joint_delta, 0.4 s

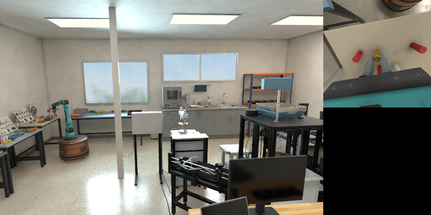R joints 56 2 103 0 75 -45, 405 -507 58, 0 0 -100, 19 98 0, 19. Base. Camera -508 4426 897, -33 -93 -16, -94 33 -1

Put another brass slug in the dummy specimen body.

R429454496500550570494
